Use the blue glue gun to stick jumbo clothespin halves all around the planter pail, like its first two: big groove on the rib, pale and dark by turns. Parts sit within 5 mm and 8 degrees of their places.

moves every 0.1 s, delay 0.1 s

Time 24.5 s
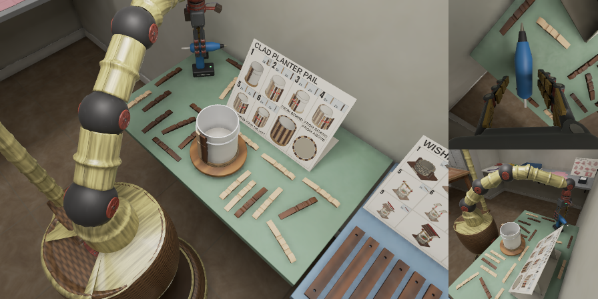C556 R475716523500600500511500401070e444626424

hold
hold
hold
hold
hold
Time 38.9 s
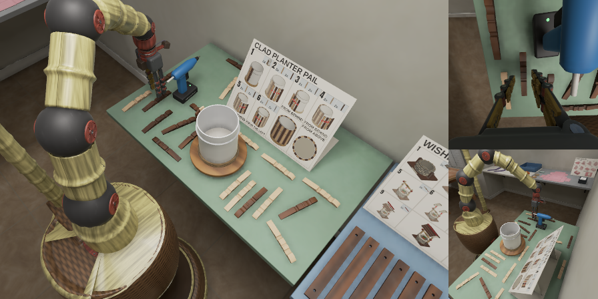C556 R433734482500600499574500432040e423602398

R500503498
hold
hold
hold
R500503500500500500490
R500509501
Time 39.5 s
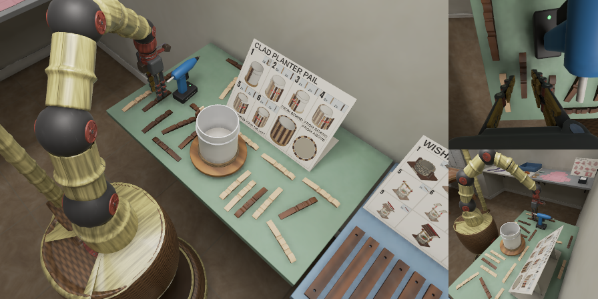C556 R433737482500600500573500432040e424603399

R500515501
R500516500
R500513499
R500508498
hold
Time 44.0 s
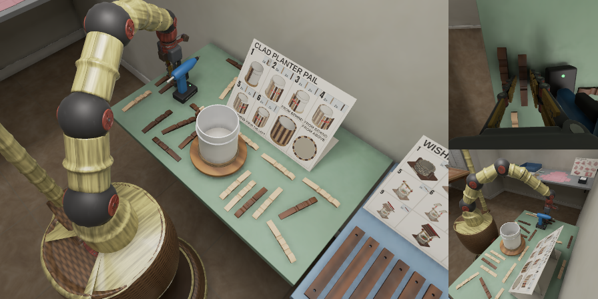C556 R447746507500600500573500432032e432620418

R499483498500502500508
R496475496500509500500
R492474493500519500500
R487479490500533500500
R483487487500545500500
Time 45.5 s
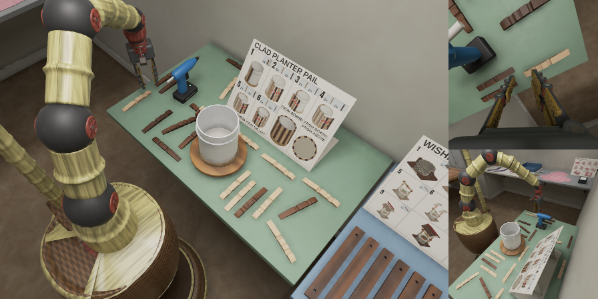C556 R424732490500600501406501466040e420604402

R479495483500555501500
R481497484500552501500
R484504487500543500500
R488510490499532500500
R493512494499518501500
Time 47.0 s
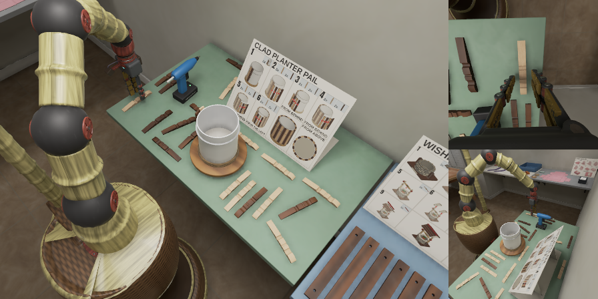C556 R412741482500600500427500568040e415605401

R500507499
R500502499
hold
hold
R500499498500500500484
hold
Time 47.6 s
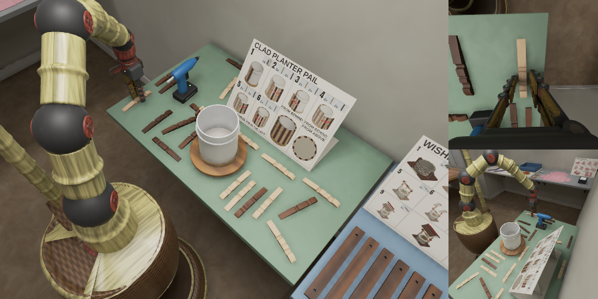C556 R413746482500600500427500568030e415607403

hold
hold
hold
hold
hold
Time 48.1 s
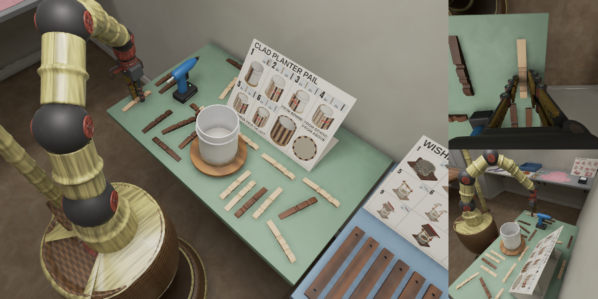C556 R413746482500600500426500568020e415607403

hold
hold
hold
R500491499
R501484500
R507476504
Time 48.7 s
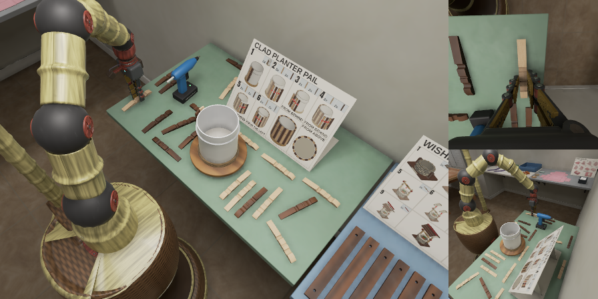C556 R413744482500600500426500568018e415607403

R515474510
R526475519
R535481526
R540485531
R541486531
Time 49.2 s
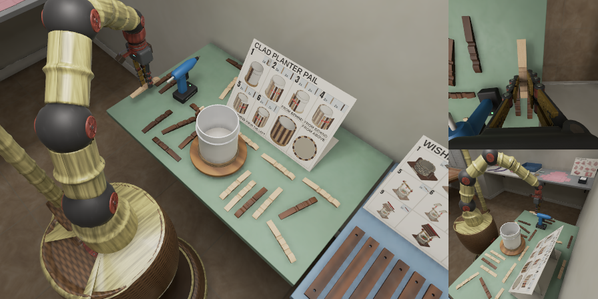C556 R425733492499600499426500568018e419605403

R542485531501500499500
R542485531
R543487530501497499500
R543490530501492499500
R544493529501486499500
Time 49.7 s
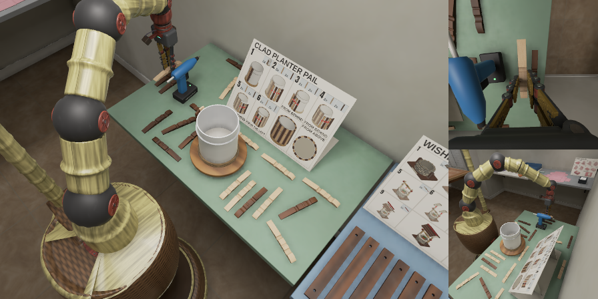C556 R445727507499600499425500567018e429613413

R545496529502481498500
R546497528502478498500
R546498528502476498500
R546499528502476498500
R546500527503476499500
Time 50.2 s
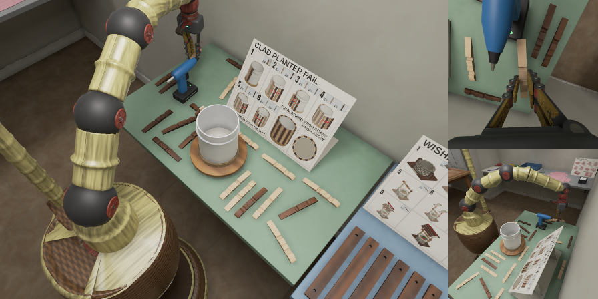C556 R471726524501600501406501533018e441627424

R543502524502475499500
R538506519501475499500
R528515509500475500500
R519522500499476500500
R511527495498479500500
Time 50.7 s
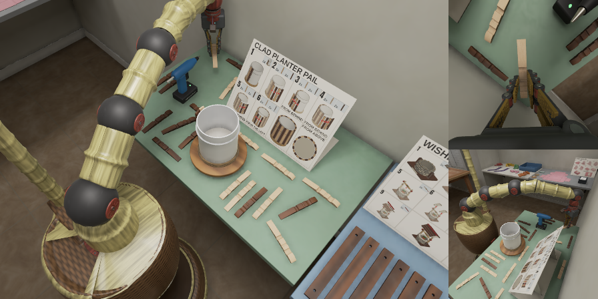C556 R490730534500600502400501493018e453648434

R506527494498484500500
R502526495499492500500
R501521497500497500500
R500512497
R500505497501500500514
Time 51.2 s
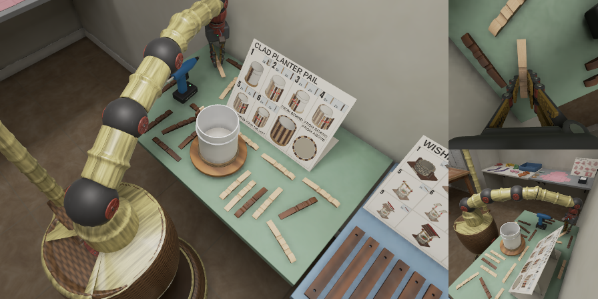C556 R493744533500600500405500470018e455658436

hold
hold
R499499498
hold
hold
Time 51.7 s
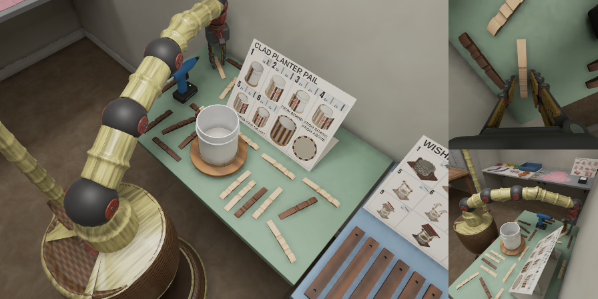C556 R493746533500600500405500470032e456658436

hold
hold
R499490497
R499481497500500500508
R497466495
R493455490
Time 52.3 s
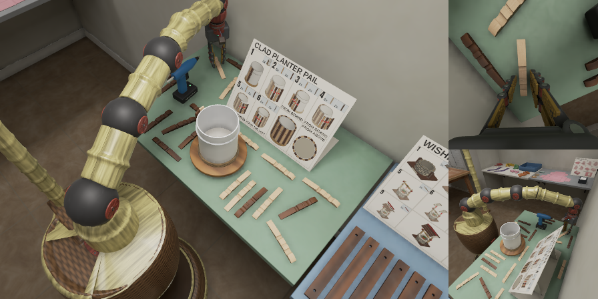C556 R493744533500600500405500470032e455656435

R488443485
R484439481
R482437479
R480439477
R477447472500504500500
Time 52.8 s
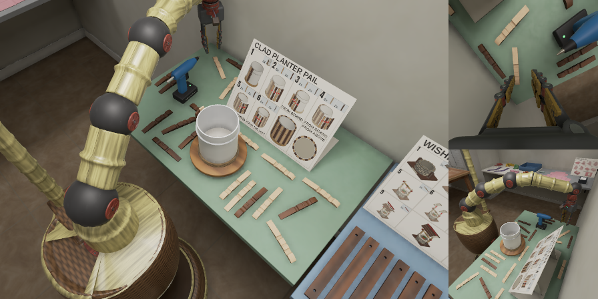C556 R488719528500600501405500470040e450634427

R474458467500508501500
R471473460501513501500
R469487455502517501500
R466495450502520501500
R464497447502522501500
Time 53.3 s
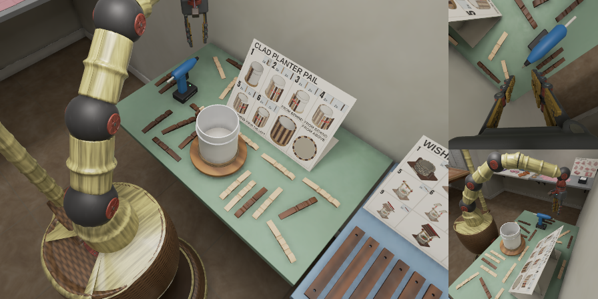C556 R475698511500600503401501484040e440608407

R463497445502523500500
R462497444503524500500
R462497444503524500500
R462498444502523500500
R463499444502523500500
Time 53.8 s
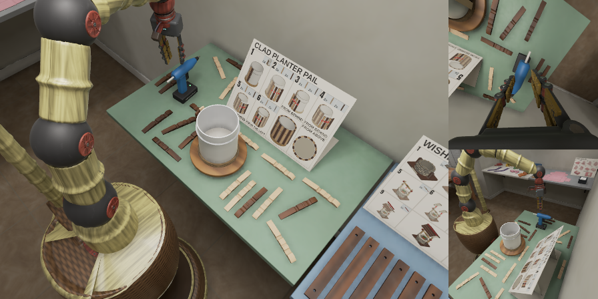C556 R453697481503599510404500529040e427589379

R463499445502524499500e482483453
R468503451502522499500
R475510461501518499500
R489527479500513500500
R504540500500507500500
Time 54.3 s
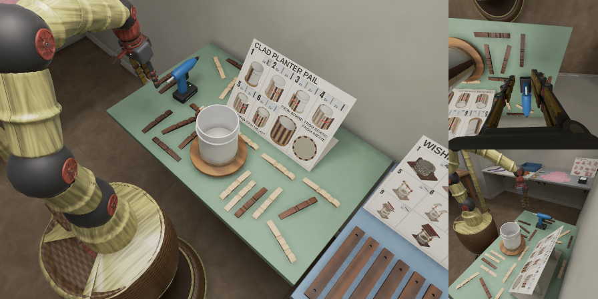C556 R436700455510599512423500564040e419582355

R515551514
R520555519
R519552517
R515546513
R509533509
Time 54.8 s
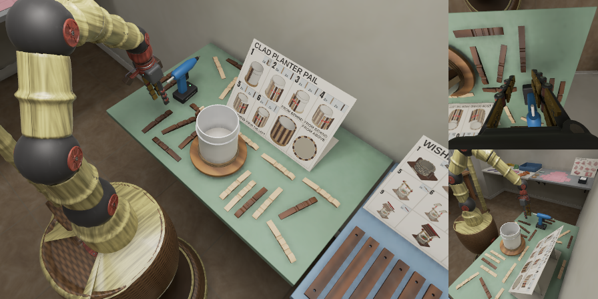C556 R442726461511599511427500569040e422590374

R505520504501500500500
R502508501
hold
hold
hold
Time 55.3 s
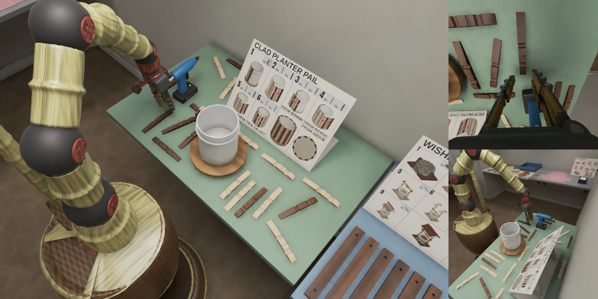C556 R445737463510599511427500569040e425594382

R500503500500500500490
R501509501
R502515501
R502516501
R502513500
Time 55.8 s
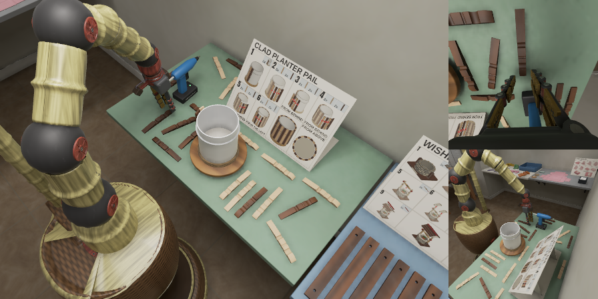C556 R445741464510599511427500569035e425596385

R501508499
hold
R500499499
hold
R500498499501500500487
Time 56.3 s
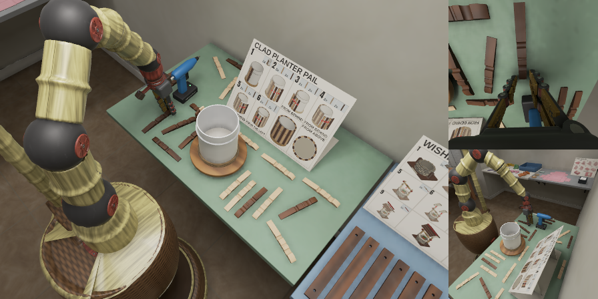C556 R446745464511599511427500569030e426598388

hold
hold
hold
hold
hold
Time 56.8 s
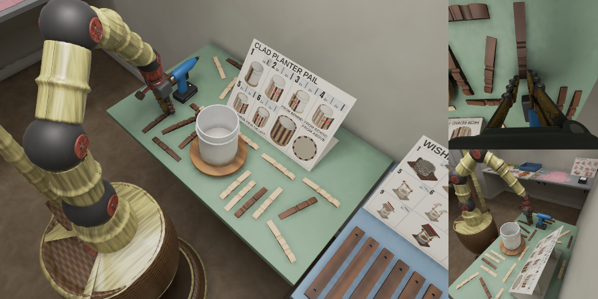C556 R446745465511599512427500569019e426598387

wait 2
R500492498
R498483497
R496468496500498499500
R493455494501497499500
R490443494502496498500
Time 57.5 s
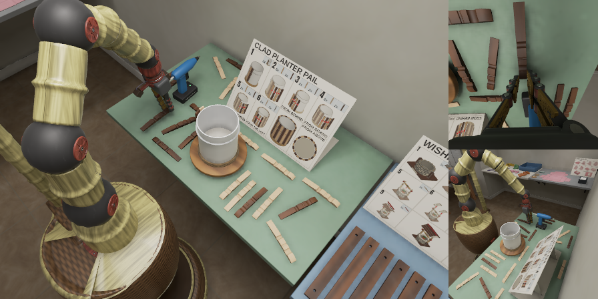C556 R445739464511599512427500568019e425595383

R489436493503495498500
R488433493503494497500
R487433493503493497500
R487433494503493497500
R487432494503493498500
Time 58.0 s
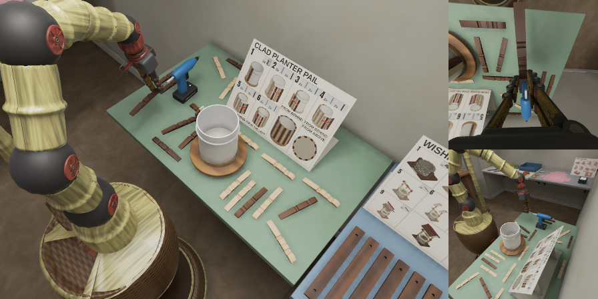C556 R439707461514597519420500560019e419584359

R487432494503493498500
R487432493503494498500
R487432494503494498500
R487433494504493498500
R486440498506488497500
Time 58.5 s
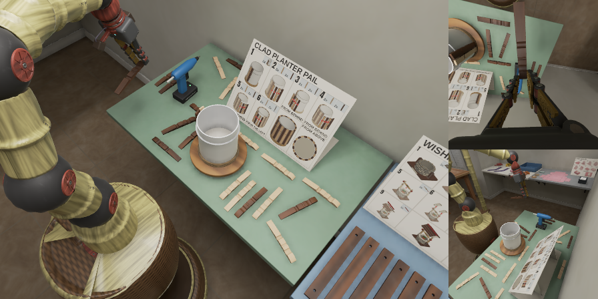C556 R433676458516595526414500551019e416579338

R484450502510483496500
R480468511517473495500
R477483517522466495500
R481498517521469498500
R487507515517476500500
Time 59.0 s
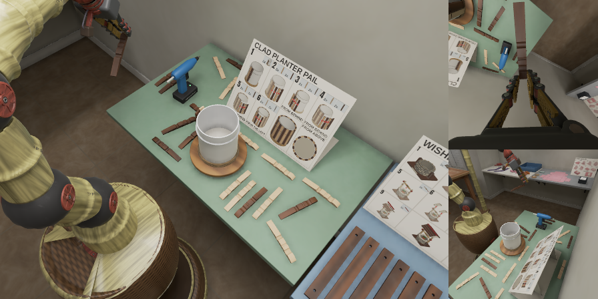C556 R424652460510587549402499520019e416579321

R491513514514480501500
R496523516512482501500e496508510
R501537516510486502500
R506550518508488502500
R508554519508489502500
